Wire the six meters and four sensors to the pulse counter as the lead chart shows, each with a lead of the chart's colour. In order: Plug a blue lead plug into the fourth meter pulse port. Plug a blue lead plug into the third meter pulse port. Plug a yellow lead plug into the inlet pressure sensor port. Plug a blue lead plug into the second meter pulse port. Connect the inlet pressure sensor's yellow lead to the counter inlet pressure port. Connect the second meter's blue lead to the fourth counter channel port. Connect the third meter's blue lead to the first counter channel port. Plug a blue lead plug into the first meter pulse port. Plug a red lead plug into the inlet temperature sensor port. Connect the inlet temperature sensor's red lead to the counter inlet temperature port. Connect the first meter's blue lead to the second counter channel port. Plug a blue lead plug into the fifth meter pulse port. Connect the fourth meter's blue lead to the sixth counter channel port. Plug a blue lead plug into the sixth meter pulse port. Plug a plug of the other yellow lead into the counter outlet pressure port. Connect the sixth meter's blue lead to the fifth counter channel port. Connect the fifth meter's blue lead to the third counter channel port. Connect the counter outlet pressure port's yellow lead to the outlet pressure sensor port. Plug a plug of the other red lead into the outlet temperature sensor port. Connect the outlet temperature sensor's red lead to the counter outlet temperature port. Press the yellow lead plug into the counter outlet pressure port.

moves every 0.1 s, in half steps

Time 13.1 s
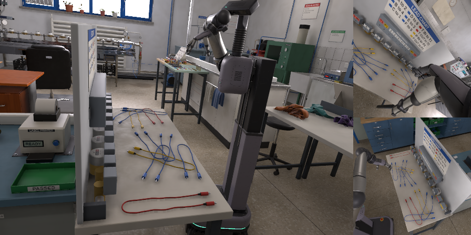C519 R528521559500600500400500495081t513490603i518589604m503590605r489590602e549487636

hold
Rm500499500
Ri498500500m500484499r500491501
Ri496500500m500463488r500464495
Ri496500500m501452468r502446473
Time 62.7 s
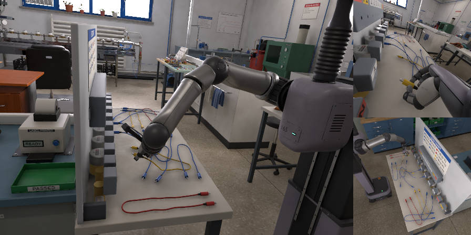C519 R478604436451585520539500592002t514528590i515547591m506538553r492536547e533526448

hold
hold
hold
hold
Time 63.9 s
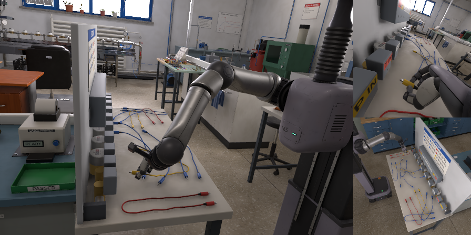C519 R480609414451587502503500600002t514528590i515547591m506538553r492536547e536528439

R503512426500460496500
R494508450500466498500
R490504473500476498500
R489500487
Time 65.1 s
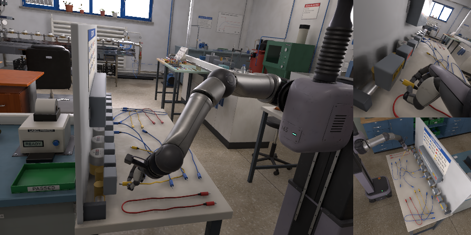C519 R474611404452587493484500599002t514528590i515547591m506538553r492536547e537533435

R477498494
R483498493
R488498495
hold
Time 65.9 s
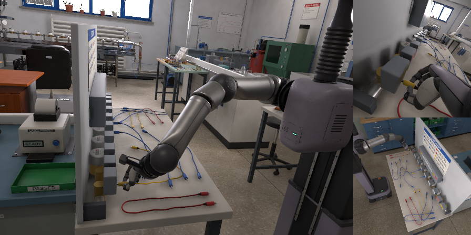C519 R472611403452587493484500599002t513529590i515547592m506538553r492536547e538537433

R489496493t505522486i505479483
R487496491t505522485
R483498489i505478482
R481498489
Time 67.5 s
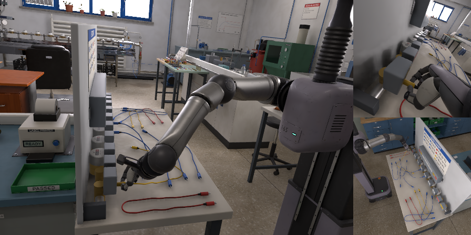C519 R471611403451587492484500599001t513530590i516548592m506538553r492537547e538537433

hold
Rt502512493i502487492
R504496500t500501500i500499500
Rt500498500i500501500
Rt500497500i499503500
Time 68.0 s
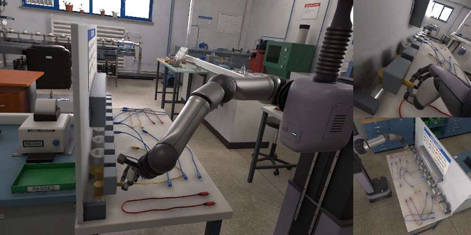C519 R471610403451587492484500599003t513528591i516549593m506538553r492537547e538537433

Rt500496499i499503499
Rt500493499i499508499m500499502r500499502
Rt501495500i499507499m500499505r500499504
Ri499505500m500498506r500499504
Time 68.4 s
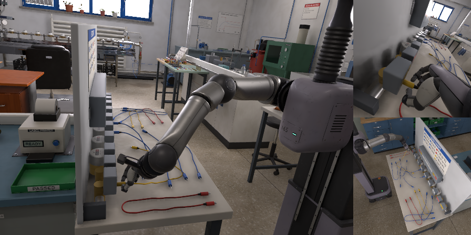C519 R471610403451587492484500599010t513524590i515554592m506538554r492536547e538537433

Ri500501500m500499506r500499505
Rm500500505r500499504
Ri500499500r500499504
R502496500r500499503
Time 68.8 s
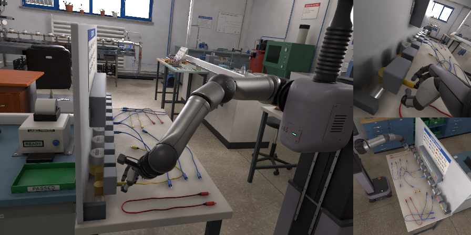C519 R471610403451587492484500599013t514522590i515557592m506536561r492535553e538537433

R504492500
R508484501
R514472503
R523454506
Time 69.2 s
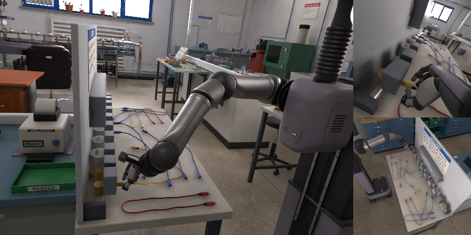C519 R471609403451587492484500599012t514522590i514557592m506537562r492534555e537534434

R526448506
R523456506
R516472505
R508486501
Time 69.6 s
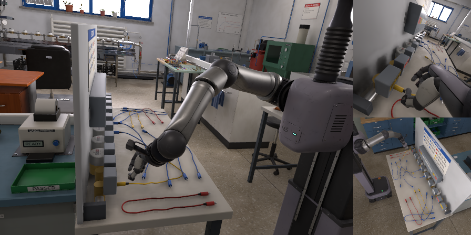C519 R476601404451587492484500599012t514522590i514557592m506537562r492534555e537526437

hold
hold
B500499500
B500491500
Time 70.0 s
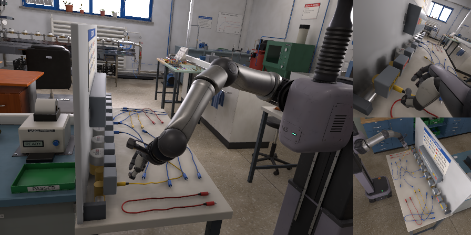C519 R476600404451587492484500599012t514522590i514557592m506537562r492534555e538525437

B500477500
B500462501
B501452501
B501447501
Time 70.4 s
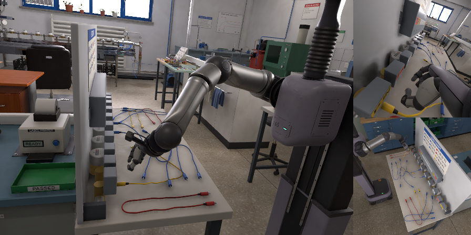C519 R472600418451587492484500599012t514522590i514557592m506537562r492534555e533525451

B500448500
B500454500
R504496496500500500500 B501466501
B500482501
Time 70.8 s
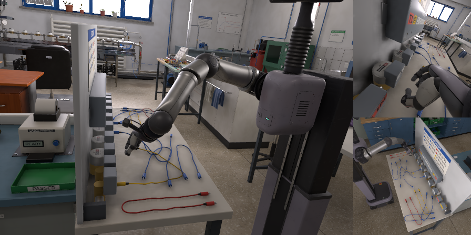C519 R466600437452587492484500599012t514522590i514557592m506537562r492534555e528525470

R503498492
hold
hold
hold
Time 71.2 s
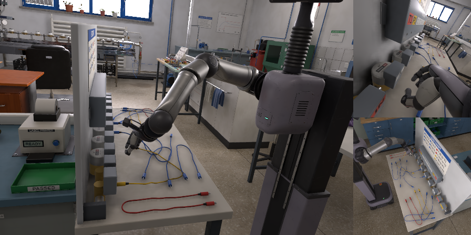C519 R466600437452587492484500599012t514522590i514557592m506537562r492534555e528525471

hold
hold
hold
hold
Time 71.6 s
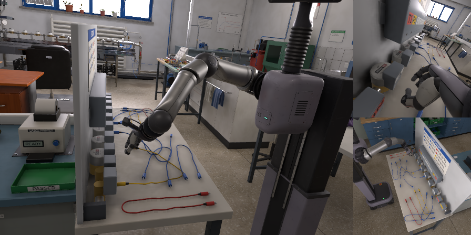C519 R466600438452587492484500599012t514522590i514557592m506537562r492534555e528525471

R502498500500492500500
R502498502500484500500
R506498506500472502500
R509496507500462502500
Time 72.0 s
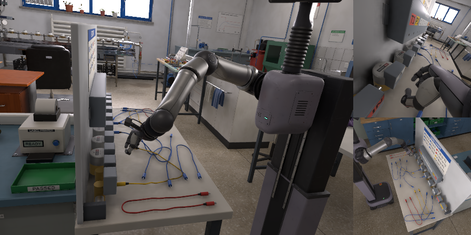C519 R466600438452587488475500597012t514522590i514557592m506537562r492534555e527523473

R515496509500456502500
R519494511498456500500
R523494512498456500500
R525494516500456502500
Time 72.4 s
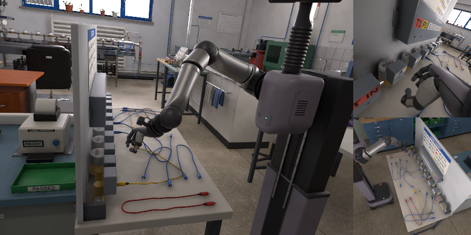C519 R469599440457587475450500587012t514522590i514557592m506537562r492534555e528514480

R527494516500454502500
R527494516500454500500
R529494516498456500500
R529494518498456500500
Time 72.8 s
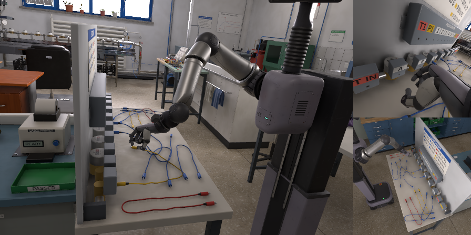C519 R474599442465586464428500569012t514522590i514557592m506537562r492534555e529507488

R529494518498456500500
R527494516500454500500
R525498514500454500500
R523504512498456502500
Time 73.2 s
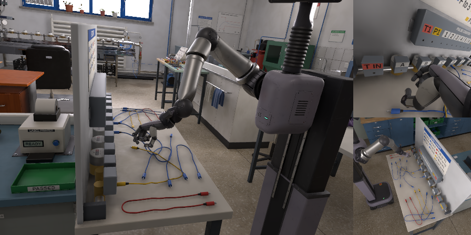C519 R479598445476586455411500546012t514522590i514557592m506537562r492534555e529503497

R519524511498456500500
R515542509498456500500
R508558505498454500500
R504564504498456500500
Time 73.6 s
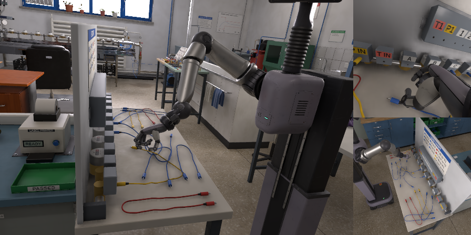C519 R482604447490585449402500520012t514522590i514557592m506537562r492534555e526509507

R500566502498458500500
R500562502500462502500
R500546502500474502500
R502528500
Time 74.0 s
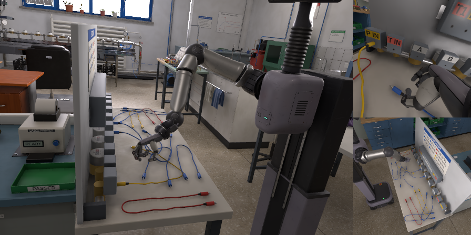C519 R482615447501585447400500498012t514522590i514557592m506537562r492534555e522520514

hold
hold
R502500498500500500500
hold
hold
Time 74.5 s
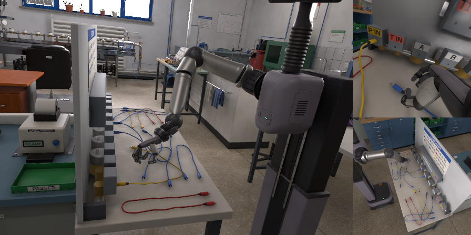C519 R482617447502585447400500495012t514522590i514557592m506537562r492534555e521522514

R503506492500504500500
R505516484500510500500
R508526475500514500500
R508534473500512500500
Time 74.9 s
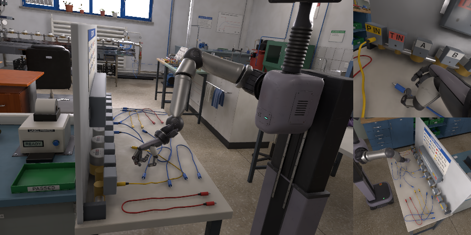C519 R483620445500585447400500500012t514522590i514557592m506537562r492534555e520524511

R506534477500508500500
R503530484t501504500i501496500
R503524490i501495500
R502516496t501504500i501495500
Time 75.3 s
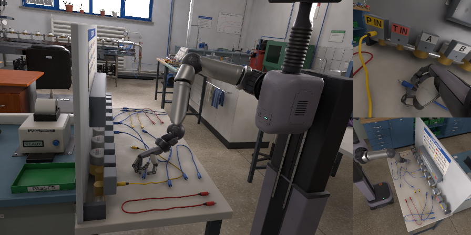C519 R483626442498585447400500503009t514524590i515554592m506537562r492534555e519529507

R502508498t500503500i500495500
Ri500495500
Rt500502500i500495500
R502500500t500499500i500499500
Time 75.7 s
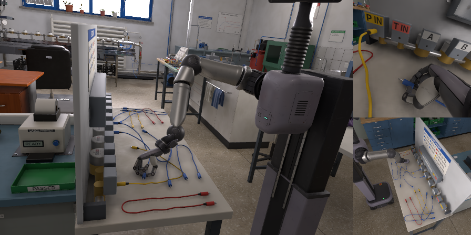C519 R483627442498585447400500503004t515527590i515549592m506537562r492534555e519530506

Rt500504498i501495497m500500499r500500499
Rt501511494i502490493m500500497r500500497
R502494500t502515492i503486490
R502488500i503487492m500500497
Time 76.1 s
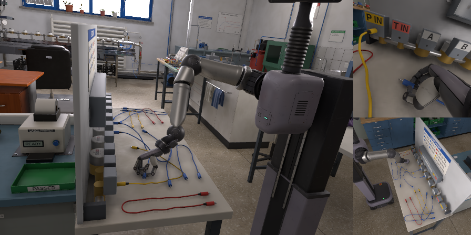C519 R483627442498585447400500503002t515528589i516547591m506537560r492534553e519530506

R500476500t502516492i503485491m500500497r500500498
R502464498r500500498
R502452498m500500497r500500498
R502448498r500500498
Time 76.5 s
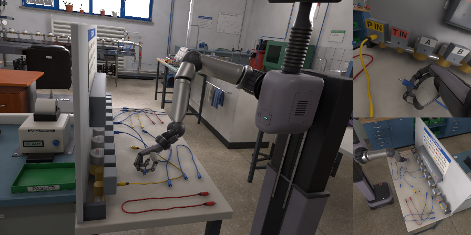C519 R483623442498585447400500503002t515528590i516547591m506537557r492534551e520525507

R502454498
R502464498m500500498r500500498
R502478498
hold
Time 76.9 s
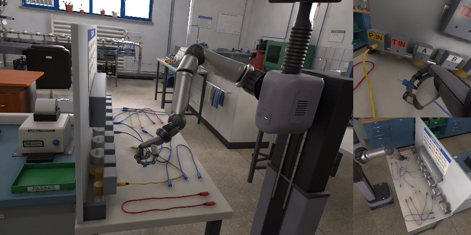C519 R483615442498585447400500504002t515528590i516547592m506537554r492534549e521519507

R502496500m500501498r500501499
hold
hold
R502498500500508500500
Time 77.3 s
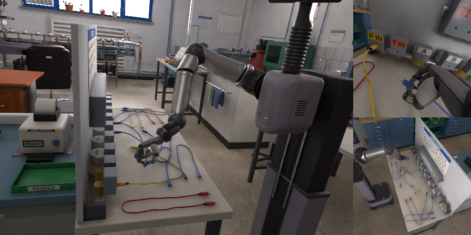C519 R483614442498585447400500503002t515528590i516547592m506538553r492535548e521519507

R502498502500518500500t502516491r500501499
R503498510502530500500
R503496520502538500500
R502494534502544500500
